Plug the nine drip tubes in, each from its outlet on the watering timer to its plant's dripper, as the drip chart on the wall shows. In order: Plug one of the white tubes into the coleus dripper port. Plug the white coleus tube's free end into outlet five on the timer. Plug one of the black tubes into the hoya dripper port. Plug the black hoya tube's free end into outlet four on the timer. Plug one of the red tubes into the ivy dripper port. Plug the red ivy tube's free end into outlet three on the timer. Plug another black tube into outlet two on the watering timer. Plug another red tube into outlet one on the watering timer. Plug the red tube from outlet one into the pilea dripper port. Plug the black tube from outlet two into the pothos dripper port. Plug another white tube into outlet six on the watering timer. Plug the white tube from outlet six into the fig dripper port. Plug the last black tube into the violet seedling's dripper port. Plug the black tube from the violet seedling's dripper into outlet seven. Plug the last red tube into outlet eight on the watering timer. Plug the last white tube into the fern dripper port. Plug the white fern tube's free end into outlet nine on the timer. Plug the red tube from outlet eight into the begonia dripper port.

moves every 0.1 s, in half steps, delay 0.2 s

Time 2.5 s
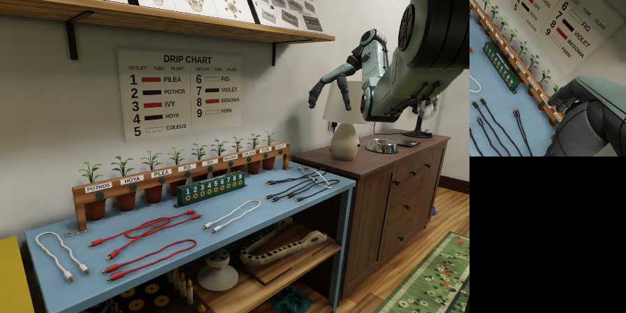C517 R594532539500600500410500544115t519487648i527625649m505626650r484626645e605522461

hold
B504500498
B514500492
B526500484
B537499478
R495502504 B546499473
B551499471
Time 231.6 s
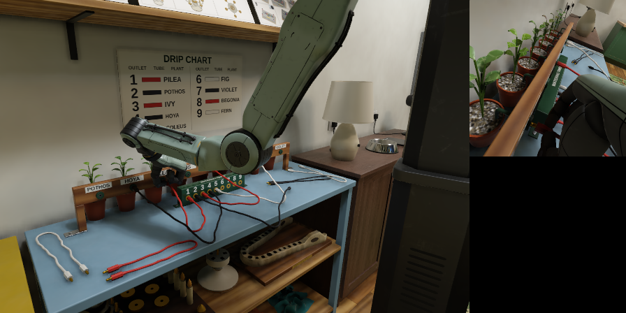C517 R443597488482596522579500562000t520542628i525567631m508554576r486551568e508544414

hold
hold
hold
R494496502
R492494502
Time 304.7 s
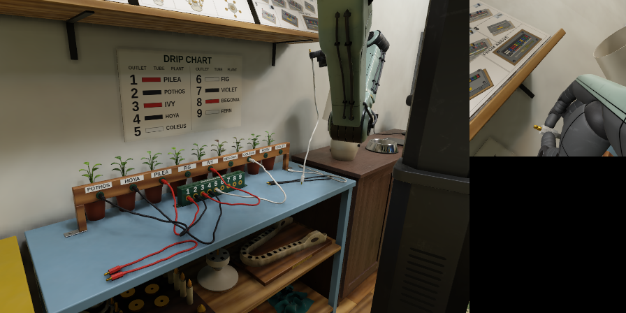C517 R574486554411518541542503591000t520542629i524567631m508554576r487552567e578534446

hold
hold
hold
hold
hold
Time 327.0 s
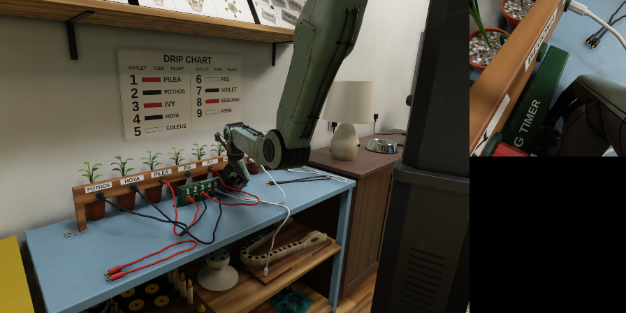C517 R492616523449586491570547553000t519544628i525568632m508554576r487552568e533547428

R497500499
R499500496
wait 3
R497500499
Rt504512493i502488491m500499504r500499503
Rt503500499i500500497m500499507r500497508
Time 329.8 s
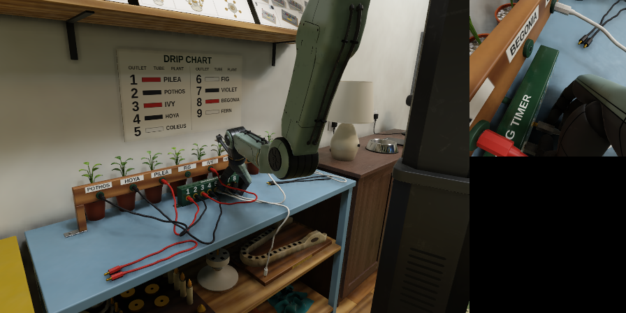C517 R493617521447585502572543555008t522536629i524576631m508552589r487548580e536550419

Ri500495500
Rt500501500i499500500
Rt500501500i500501500
Rt500503500
Rt499504500
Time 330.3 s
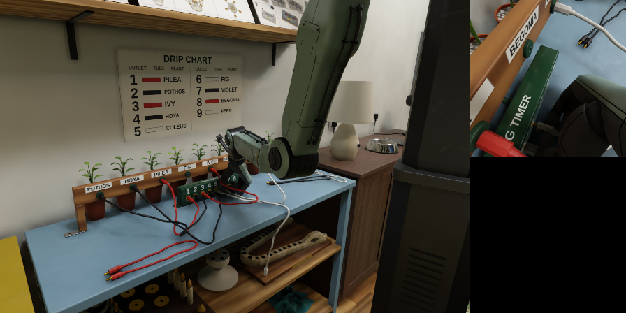C517 R493617521447585502572543555003t523540629i524572631m508552589r487548580e536550419

hold
Rt499500500i500499500
Rt501506497i501492497m500500498r500500498
Rt502513493i503486493m500499496r500500496
Rt502518490i503482490
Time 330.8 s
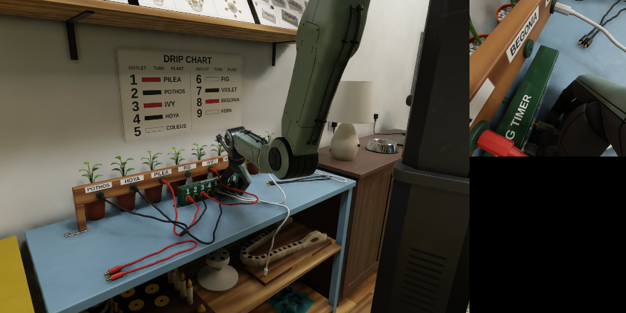C517 R493617521447585502572543555000t522543629i524572631m508552589r487548580e536550419

Ri503483490m500500496r500500496
Rm500500496r500500497
Rt502517490i498483490m500500496r500500497
Rm500500496r500501497
Rm500500496r500501497
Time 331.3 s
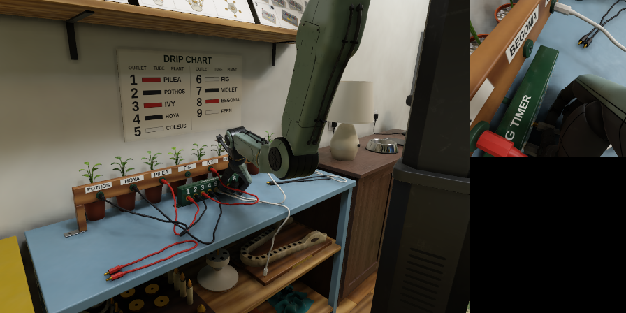C517 R493617521448585502572543555000t522545628i526570630m508552583r487548574e536550419

hold
Ri498482490m500500497r500501497
hold
R494496500t502518490m500501498r500501497
R496498499
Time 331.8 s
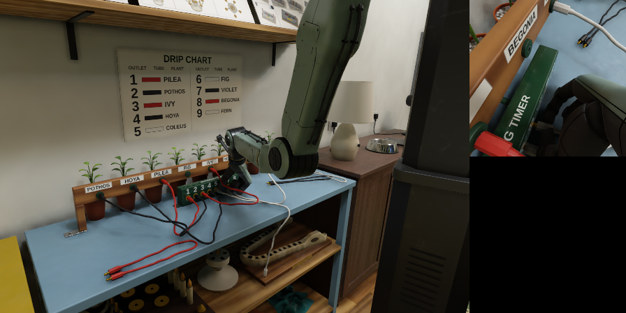C517 R493617521448585503572543555000t521545628i524570630m508552578r487550569e536550419

R494496500m500502499r500502499
R492496501
hold
hold
R490496503
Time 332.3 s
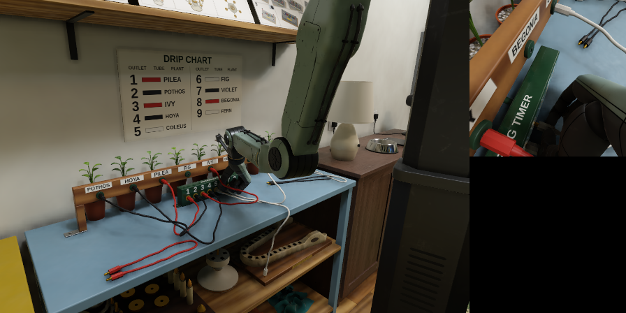C517 R492616521448585503572543555000t521545628i524570630m508554576r487552568e535550419

R489496506
R486496509
R485496511
R483496512
R481494512
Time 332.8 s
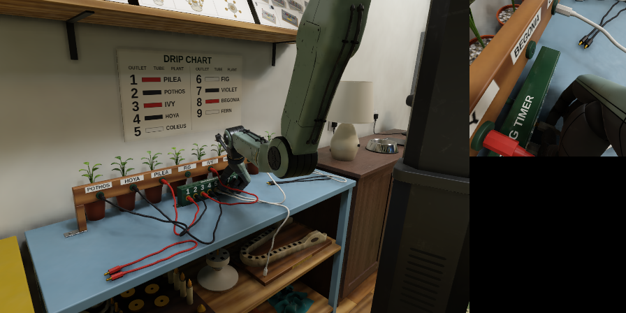C517 R492616521448585503572543555000t521546628i524571631m508554576r487552568e535550420

R481494512
hold
hold
hold
R490496503
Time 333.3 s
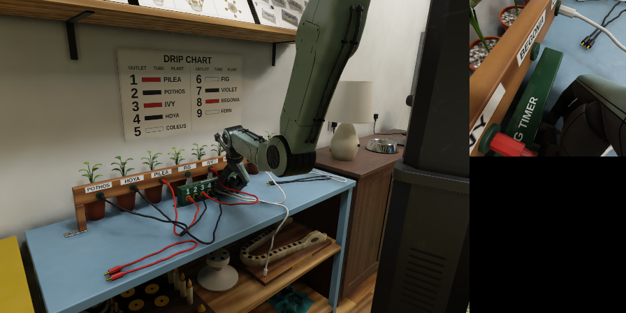C517 R491616522448585503572543555000t520546628i524571631m508554576r487552568e534549421

R494498500
R497498499
R501498496
hold
R499500496
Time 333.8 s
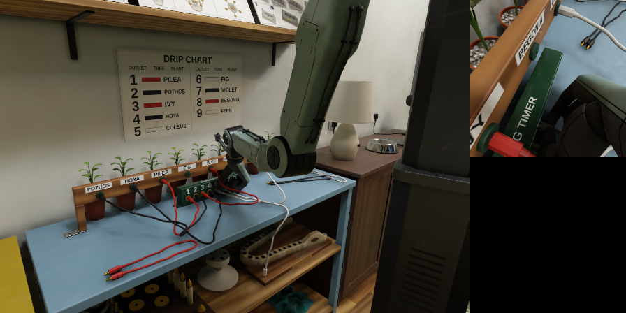C517 R491616522447585503572543555000t522546628i524571631m508554576r487552568e535550420

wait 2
Rt503515491i504483491m500500501r500499501
R497500499t502504497i502493495m500499505r500498505
R496500499t501493500i500504499m500499510r500499507
R496498499t500488502i499508500m500500509r500498510
R496498501t500487502i499509500m500500507r500498508
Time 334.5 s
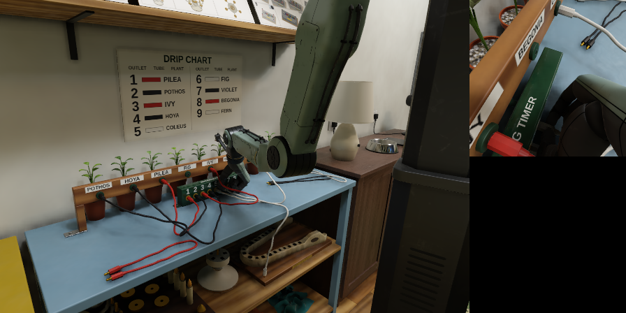C517 R491616522447585502572543555000t522544628i524571630m508553581r487550572e535550421

Rt500489501i498508501m500499505
R499494503t501493499i500502500
R503488503t501495499
R514474504
R526458502501500497500t501499500i500499500
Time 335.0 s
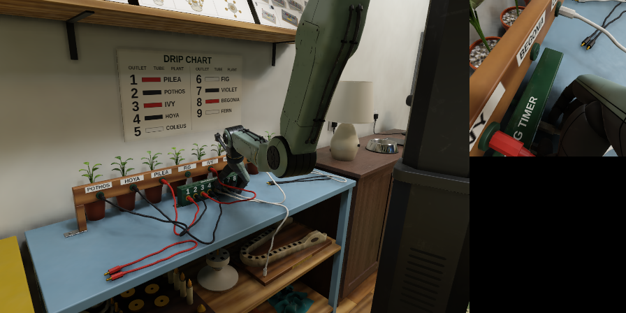C517 R492615522447585503571543556017t522530628i523580630m508552590r487548580e535550421

R546444494507498496500t501501500
R565440481515496493500t501502500
R575440472518496492500t500502500
R579442466520494491500t500502500
R583450463523494493500t499502500
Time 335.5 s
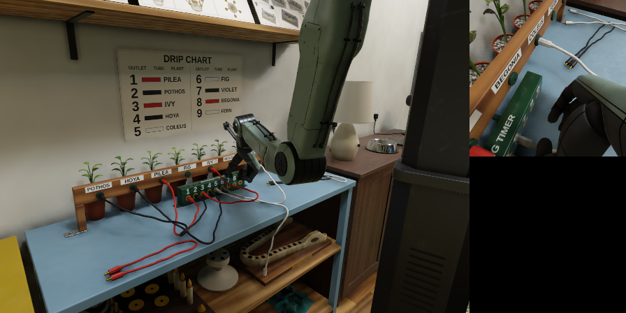C517 R506600519451587510572533561015t523531628i523579630m508552590r487548580e541553410

R585460458523494495500
R586478447524494496500
R585496439523494501500
R578512435523494505500
R572524435521496506500
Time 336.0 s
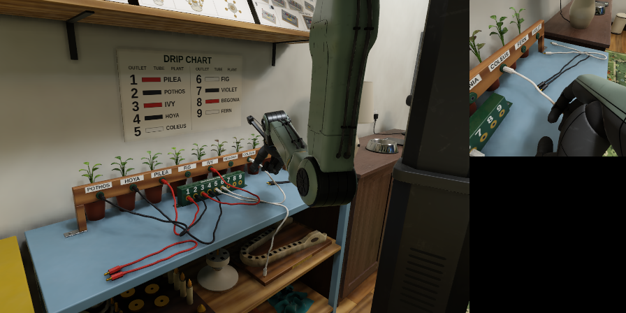C517 R529591507453584526568516571013t522533628i523579630m508552590r487548580e548553383

R561530441519496507500
R551530448516496505500
R546528454514498506500
R543524457513498506500
R540524460510498505500
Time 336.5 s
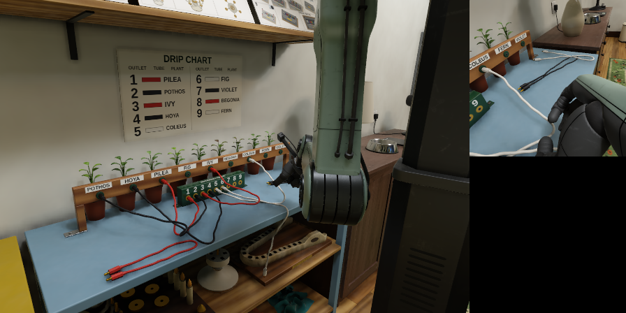C517 R544597493447577536564509576013t522533628i523579630m508552590r487548580e541550364

R538522462509496503500
R536524463510496505500
R533536466513496506500
R529550467513496506500
R524556471513496508500
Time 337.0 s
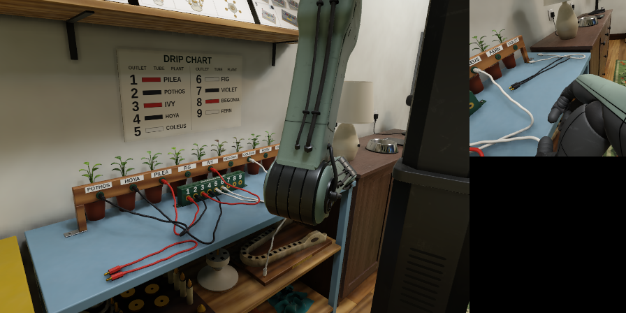C517 R554604483442569542561504579013t522533628i523579630m508552590r487548580e527547362

R509566482511498509500
R492578496509498508500
R480578504504498507500
R478576509504500507500
R476574510504500505500
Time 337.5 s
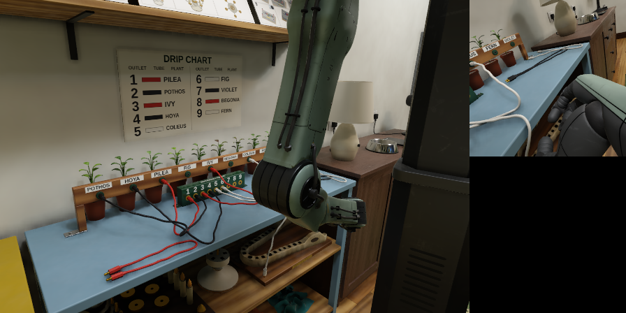C517 R556624478434558548559500581013t522533628i523579630m508552590r487548580e526550373

R476570510504502505500
R480560509
R485544505501500504500
R492522502
hold
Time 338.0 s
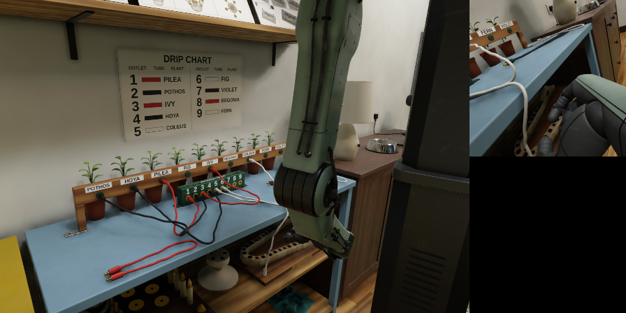C517 R550641481432553550559500580013t522533628i523579630m508552590r487548580e535553380

hold
R484512509500502500500
R468526519503506501500t500503500i500496500
R464532520503508501500t500504500
R466530519501506502500t500501500i500499500
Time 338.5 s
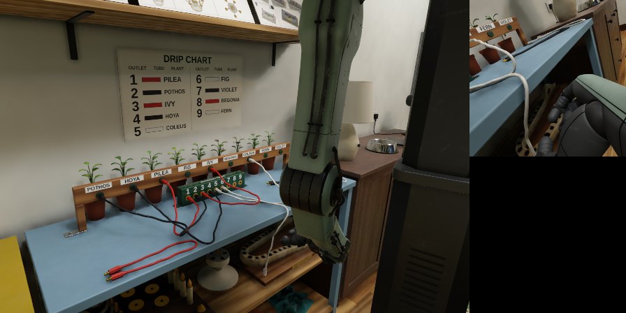C517 R546644483432552552561500579013t522534628i523579630m508552590r487548580e539553381

R468528519501504502500t501504499i501496499m500500498r500500498
R472524517501504502500t500499500i500499500m500501500r500501500
R476520516r500501500
R480516517t500503499i500496499m500500499r500500499
R489510510t500501500i500501500m500500501r500499500
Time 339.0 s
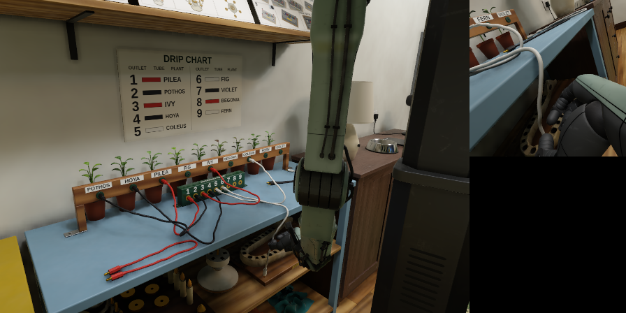C517 R538652489434550555564500577008t522536628i524575630m508553589r487549579e545554389

Ri500499500m499500500
Ri500502501m500500501r500500501
Rt500500501
Rt500500501i500499500
Rt500503500i500496500
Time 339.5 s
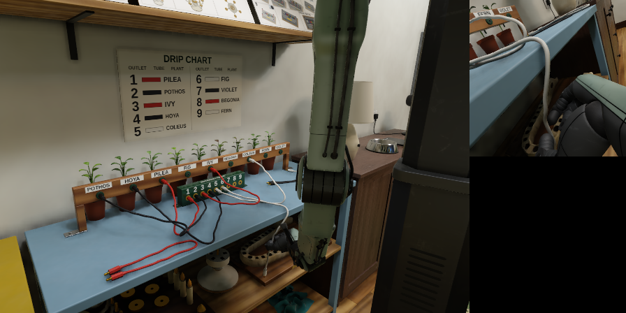C517 R536653490434550555564500577007t522537628i524575631m508552589r487548580e546554391

Rt500505500i500495500
Ri501495500
Rt500503500i501495500
Rt500503500i501495500
Rt500503500i500495500
Rt500504500i500495500
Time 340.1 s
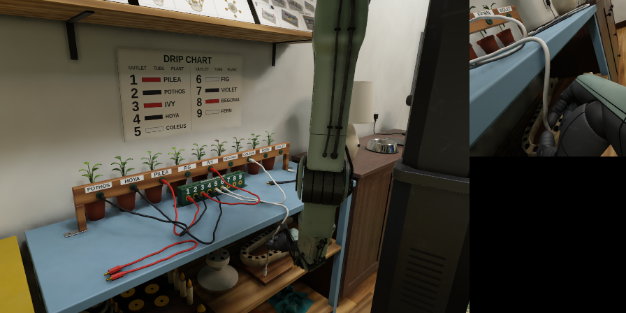C517 R536653490434550555564500577000t522542629i525568631m508552589r487548580e546554391

Rt500505499i501495499
Rt500505499i501497499
Rt500506496i501494496m500500499r500500499
Rt501513492i502487492m500500496r500500497
Rt503519488i504481487r500500496
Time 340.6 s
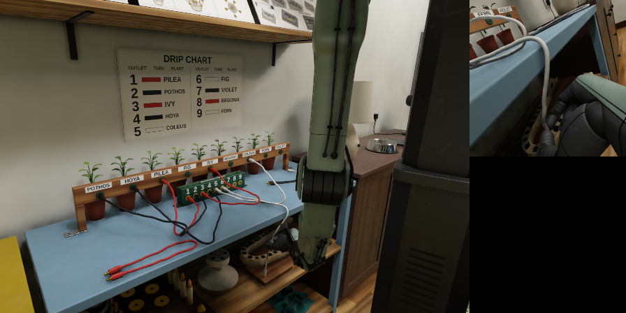C517 R536653490434550555564500577000t523544630i525565632m508552589r487548580e546554391

Rt502519489m500500496
Rm500500496r500500497
Ri503483489m500500496r500500497
Rm500500496r500500497
Rm500500496r500501497
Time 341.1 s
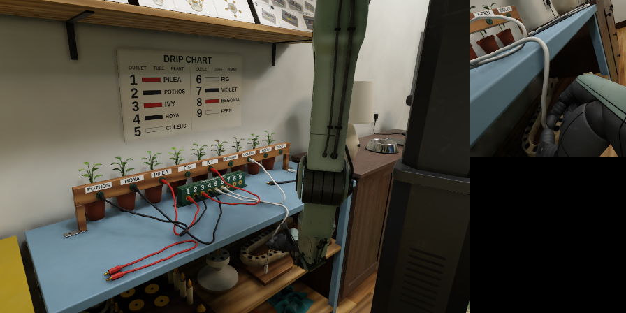C517 R536653490434550555564500577000t523545629i525563630m508553583r487549575e546554391

Rm500500496r500501497
Rm500500497r500501497
Rm500501497r500501497
hold
R511492494499500498500r500501498
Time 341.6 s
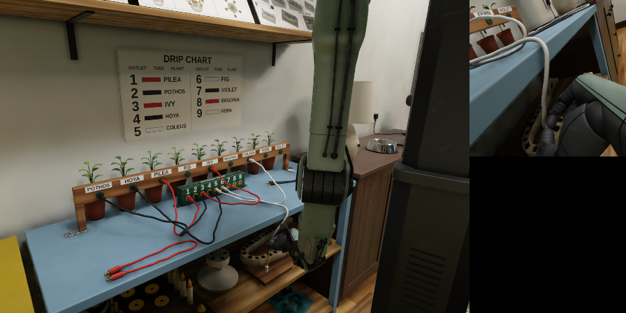C517 R536653490434550555564500577000t523545629i525563630m508553578r487550570e546554391

R526480483499500496500r500502499
R536470474
R539468473499500496500
R540468474497500497500
R541464476497500497500
